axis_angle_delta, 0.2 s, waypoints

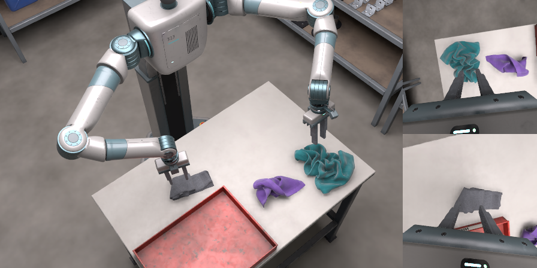R 460 -309 97, 3 7 -100, 38 92 8, 57. L 733 220 213, 21 0 -98, 0 -100 0, 37. Base. Camera 1274 -698 1690, -48 31 -82, 61 79 -6

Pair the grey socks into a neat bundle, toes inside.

right position: -1.5 -2.1 -4.1; rotation: 0.65 -0.29 -0.70 5.0
left position: 0.0 0.0 0.0
base: 0.0 0.0 0.0
